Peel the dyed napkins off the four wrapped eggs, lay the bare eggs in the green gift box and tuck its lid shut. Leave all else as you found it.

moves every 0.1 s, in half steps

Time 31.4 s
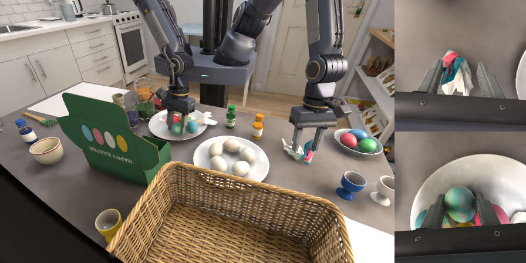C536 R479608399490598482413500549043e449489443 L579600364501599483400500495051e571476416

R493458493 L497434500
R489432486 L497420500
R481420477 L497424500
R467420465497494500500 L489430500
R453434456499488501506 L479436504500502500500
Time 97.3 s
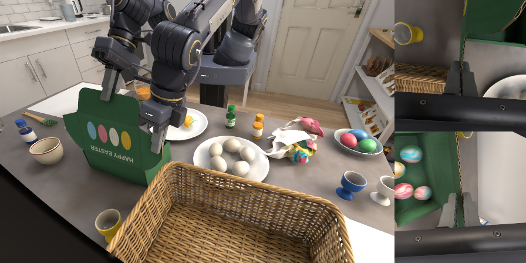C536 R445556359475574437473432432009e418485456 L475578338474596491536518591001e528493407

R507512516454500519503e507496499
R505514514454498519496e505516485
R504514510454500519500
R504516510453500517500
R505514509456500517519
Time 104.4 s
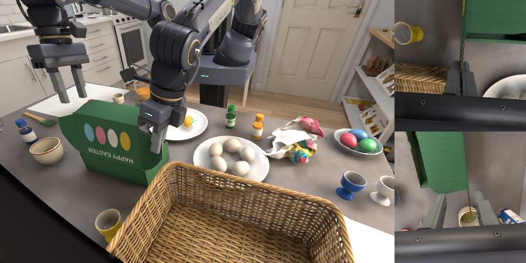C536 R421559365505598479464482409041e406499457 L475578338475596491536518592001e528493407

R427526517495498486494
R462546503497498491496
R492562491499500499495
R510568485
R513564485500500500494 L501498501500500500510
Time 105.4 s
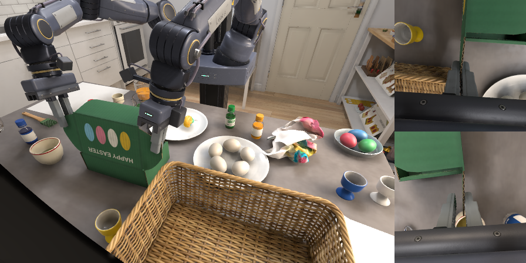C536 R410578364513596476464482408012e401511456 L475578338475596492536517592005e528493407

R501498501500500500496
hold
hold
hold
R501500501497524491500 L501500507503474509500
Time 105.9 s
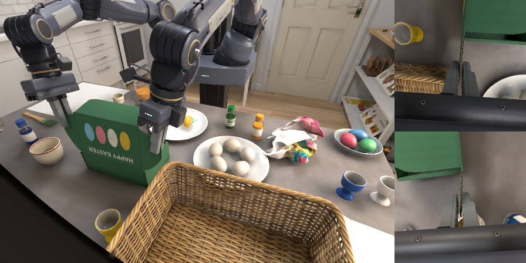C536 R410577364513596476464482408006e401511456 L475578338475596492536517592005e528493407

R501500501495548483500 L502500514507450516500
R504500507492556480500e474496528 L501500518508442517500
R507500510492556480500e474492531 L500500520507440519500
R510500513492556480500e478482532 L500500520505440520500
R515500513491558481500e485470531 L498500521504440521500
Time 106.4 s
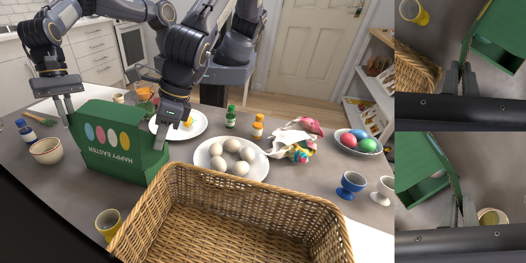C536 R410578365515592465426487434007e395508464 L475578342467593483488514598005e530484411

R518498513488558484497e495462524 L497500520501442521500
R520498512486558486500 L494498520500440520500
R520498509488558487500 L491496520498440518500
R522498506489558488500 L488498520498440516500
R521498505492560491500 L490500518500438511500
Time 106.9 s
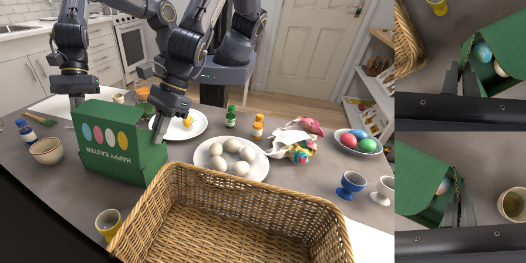C536 R416579368501585448401495489002e399493467 L472578348466586462431505572006e523476420

R521498505492560491508e566446470 L490502518498440510503
R523498503487548493500e566454473 L485500517493452513500
R523498503480534494500 L486498514487464515500
R524498502478526494516e548472484 L486498514485472517512
R530500496478516494500e524494488 L476500515484484518500
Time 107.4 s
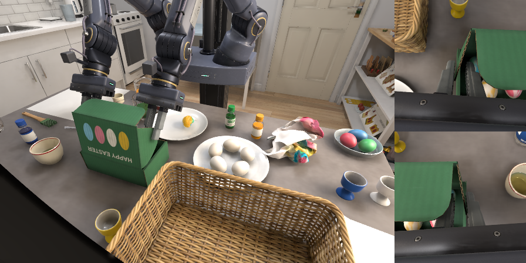C536 R421578368484578440404502528018e416481461 L469579351474578443408498538018e505475434

R537500490475504494500 L464500515481494518500
R529500489482500495500 L473500509487500512500
R513498496493500498507 L489498505494502506508
R488496508503500500500 L518496499504502499500
R467496520510500496510 L541496494510500496510
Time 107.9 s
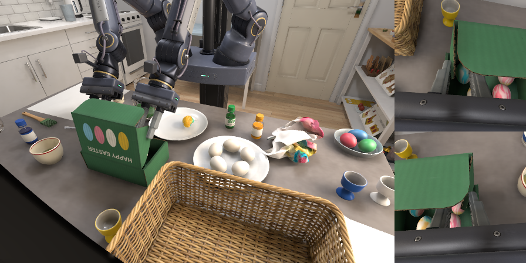C536 R425579367484571432405507530025e416482460 L465579353469571437407493537026e505475433

R461494520514500495500 L541494491514498495500
R469490511516502496500 L531494489517498492500
R474490505517502498500 L526492489517498492500
R477492505518502496506 L523492489517498492506
R480474514521508493500 L524472496520492492500
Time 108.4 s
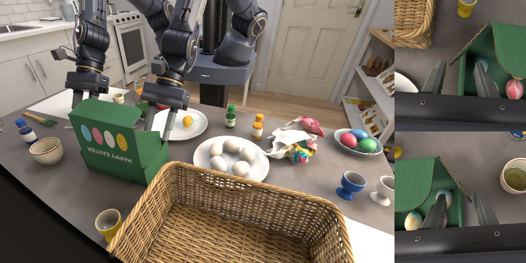C536 R417577370486581443406507533041e415479463 L473577350475582448406494534042e509473432

R481442524524518488507 L528440506526482495506e485484534
R485426522526528481500 L525424506531472501500e484488529
R487438507525536474506 L516438496535464505506e486510502
R485456484525546468500 L505458476538454508500e487534471
R484474468523552464506 L495474463539448512506e491554445
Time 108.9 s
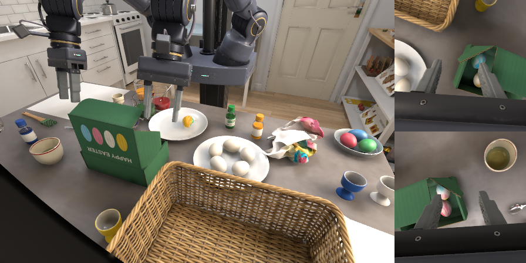C536 R411562372492594467421514560054e410482465 L478562348486594469401486503054e506474435

R485480461521554464500 L491480459541446517500
R487484466518550466500 L492484466536450515500
R488484473515544472500 L495484472531458512500
R495490486509524486500 L496492487515478507500
hold
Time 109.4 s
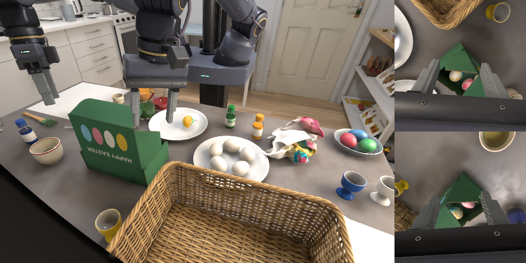C536 R408558363509598483457519588060e415496451 L476559339483598491411481459060e508488419

hold
L500496503500500500500
hold
hold
hold
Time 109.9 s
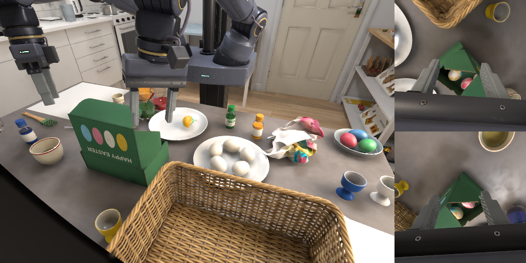C536 R408558363508598482457519588060e415496451 L475558339483598491411481459060e508489419

hold
L503498503
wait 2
R509526497 L490526504
R517552492 L476552507
R526562492 L470562509
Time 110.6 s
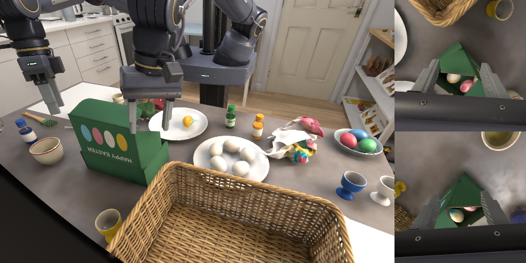C536 R410566362508598483457519588060e416499450 L472566340483598492411481459060e506491418

R533552494 L468552516
R540530498 L470530523
R544512500 L467512526
R542502498 L465502525
R541502500 L467504526
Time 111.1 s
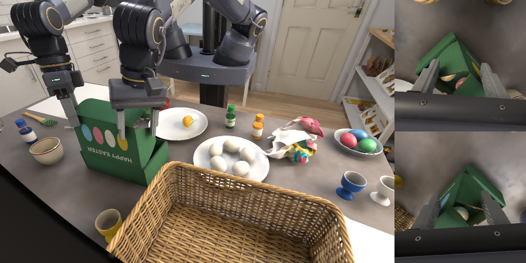C536 R421572360508598482457519588060e418499448 L463572345483598491411481459060e501494421

R532510513501500499500 L485512531503500500500
R519520529503500497500e484498510 L503520535504500499500
R513528534506500497500 L512526536506500500500
R511530531507500496500 L512532533507500499500e490506504
R509534527510500496500 L511538526510500496500
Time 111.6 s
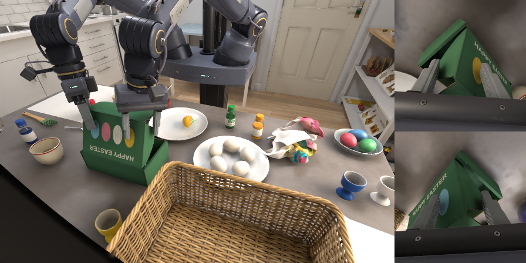C536 R425579367511599487457516589060e416498450 L463579354484599496411484458060e498492425

R508538523510500496500 L509542521511500495500
R508542517510500496500 L508544517511500495500
R505538511510500496500 L507542513510500496500
R504524507507500499500 L505528509
L504510504504500499500
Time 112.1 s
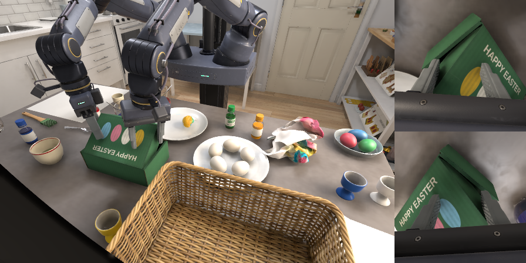C536 R426588370513599495458510590060e416504447 L464588357486599504410489457060e497498422

L503500503501500499500
hold
L501500501
hold
hold
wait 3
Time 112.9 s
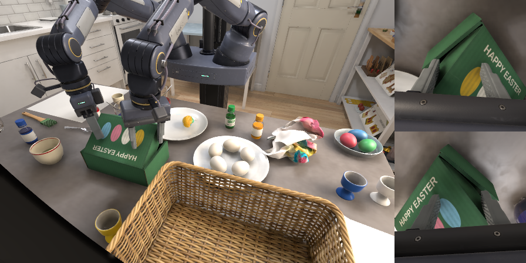C536 R426588370513599495458510590060e416504447 L464588357487599504410490457060e497498422

R491454508
R484416515500498500500
R490426518499474501500
R500464517498448504503
R504486513497432506500
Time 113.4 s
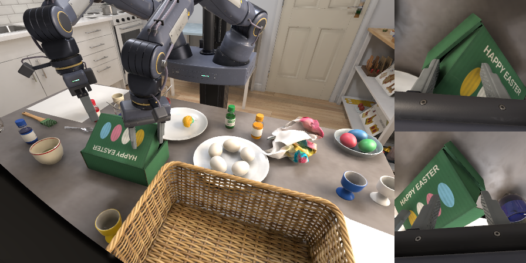C536 R424575373513599496446510583060e415497451 L465588357487599504410490457060e497498422

R507492510494424506500e494506500
R508496512496422507500e493510498
R510498510496422507504
R510498510496420507500
R510498510497422506500
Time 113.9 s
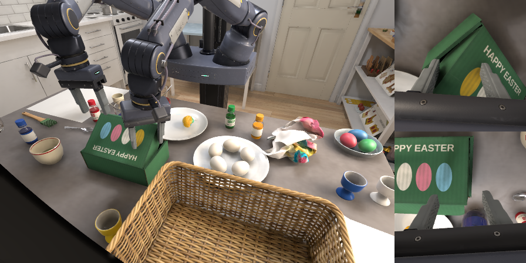C536 R426574375508600499404508526064e414497452 L465588357487599504410490457060e497498422

R510496510496420507500
R511496509494422506500
R510496507494422506500
R510498507496420507503e493506501
R511498509496422507500
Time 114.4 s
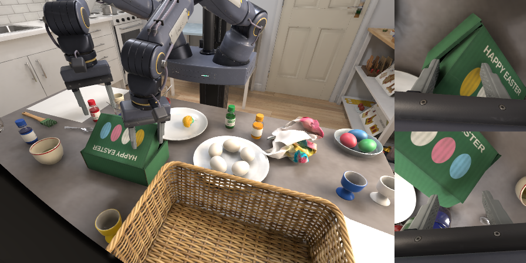C536 R428573377502600499415501447064e413496453 L465588357487599504410490457060e497498422

R510498510497420506504
R508496509496420507500
R513500507496428507500
R518514502497454503500
R523528495499484501500
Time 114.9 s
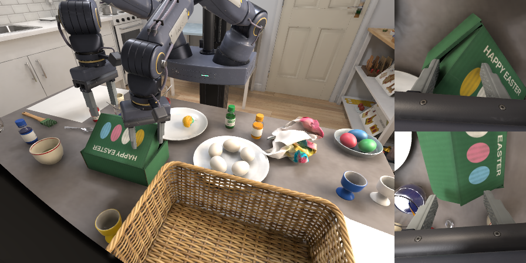C536 R432574379499600496465496406068e411496454 L465588357487599504410490457060e497498422

R520534495
R513530499
R504524502e497524491
R501522501497500500495e494520494
R499516499487500504500
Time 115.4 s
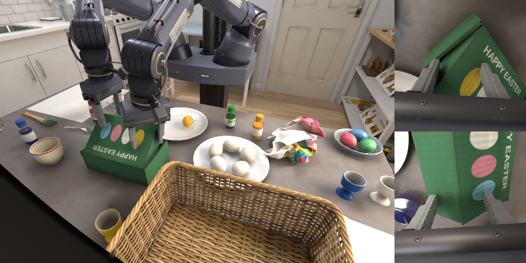C536 R434583378498600495466495406068e411500452 L465588357487599504410490457060e497498422

R499508496477500508494
R499504496474500508500
R499504496477500508500
R499506496476502509494
R499506496474502511500
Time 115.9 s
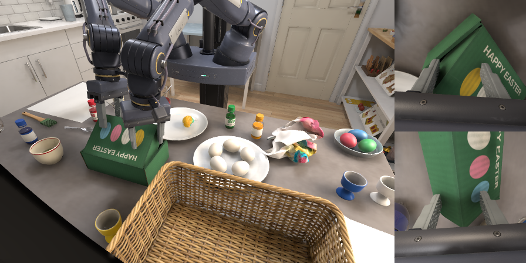C536 R434585376490596473467471410056e410494456 L464588357487599504410490457060e497498422

R500506497474500511494
R500506497476500509500
R501508501480500505497
R501510504486500505496
R504512507493500504500
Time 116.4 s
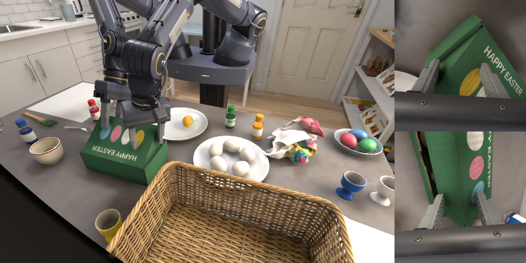C536 R433587376483588455470452418047e413489458 L465588357487599504410490457060e497498422

R506512506497498500497
R506512506
R504512507500500500500e494514494
R504510504
hold
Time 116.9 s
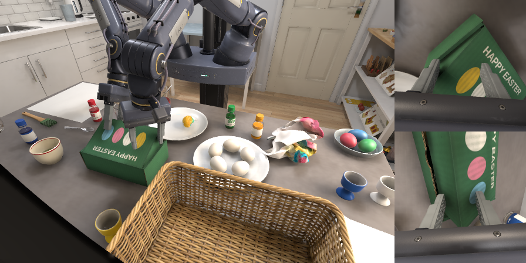C536 R434590377483587453470450419044e412490457 L465588357487599504410490457060e497498422

hold
hold
R506504506514500495516 L516456499
R508506509529500489531 L533416497500502500500
R511506509534500487500 L550402491
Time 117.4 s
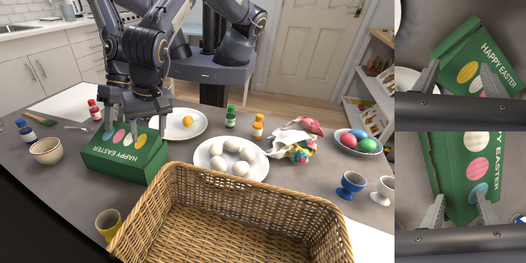C536 R434591378486591462469459414048e412492456 L467579356487599504410490457060e500492423

R512506510534500487532 L557414490
R517502509529498489500 L556440515e522450520
R521500508521498491508 L553466549e515440541
R522502506519500493500 L551474565e516436548
R521506505519500493500 L552474566e523438547
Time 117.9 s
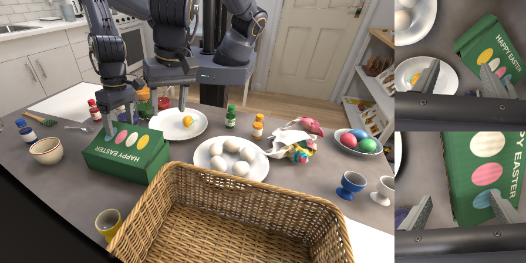C536 R438592379495599484466483407085e412499452 L481565361487599504410490458060e507476431

R520510500516500493500 L554476565e526444547
R514514500513500496500 L552476566e529448547
R511516500509500497500 L551476565e530452546
R511516500 L547478561
R508508500 L532486539
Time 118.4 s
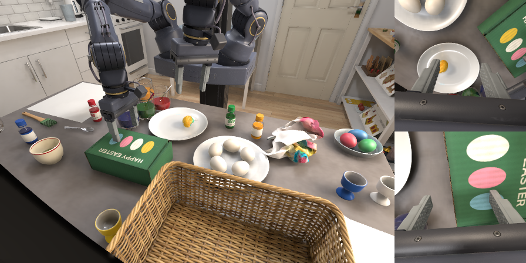C536 R442595379499600496466496406085e415505448 L495559380487599504410490458060e515461445

R504496502
R497456506
R488416514501504499500
R471412536500512497500
R452428560499518496500
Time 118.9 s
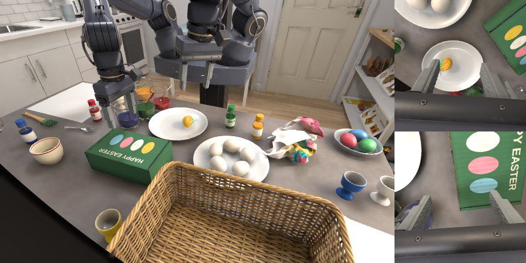C536 R441584381500600496463496407085e412496453 L497558382487599505410490458060e516460446

R443438571500520494500e447448575 L500498503
R442436572499522493500e450452581
R445438569499522493500
R446438571500522494500
R445440572502522493500
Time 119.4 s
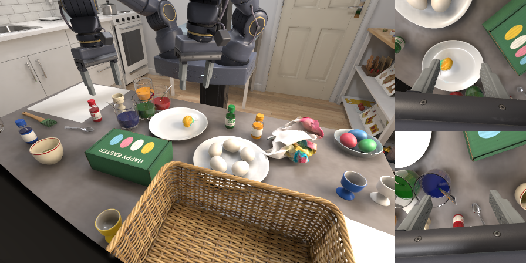C536 R424565402504600494444498417085e401481476 L497558382487599505410491458060e516460446

R448442567502522493500
R468464542500514497500
R491488514
hold
hold
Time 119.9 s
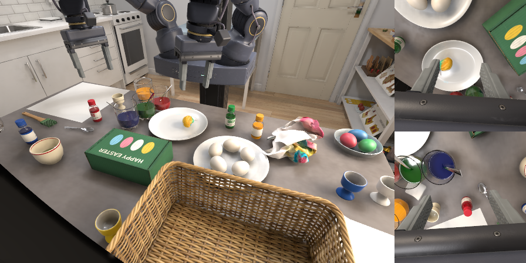C536 R417558411507600494436500423085e399475488 L497558382487599505410491458060e516460446

hold
hold
hold
hold
hold
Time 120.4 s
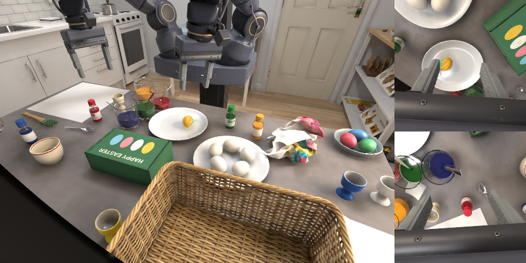C536 R417558411506600494436500423085e399475488 L497558382487599505410490458060e516460446

hold
hold
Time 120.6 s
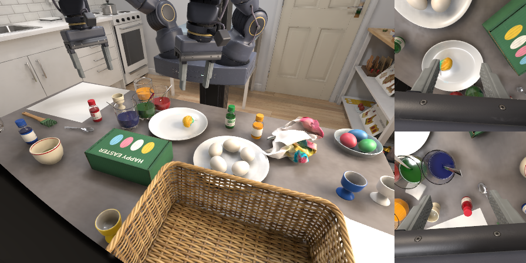C536 R417558411506600494436500423085e399475488 L497558382487599505410490458060e516460446

hold
hold
hold
hold
hold
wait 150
done
